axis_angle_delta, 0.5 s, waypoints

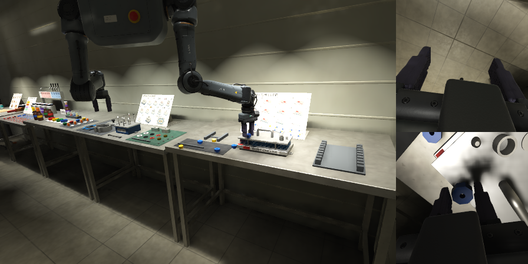R 141 -531 103, 0 0 -100, 50 -86 0, 37. L 342 361 259, 0 0 -100, -29 -96 0, 94. Base. Camera -1034 -328 505, 95 6 -30, 4 -100 -8

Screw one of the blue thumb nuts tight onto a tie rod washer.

right position: 0.0 0.0 -0.1; rotation: 0.01 0.00 -1.00 2.5; gripper: 0.0
left position: 0.0 0.0 0.0
base: 0.0 0.0 0.0
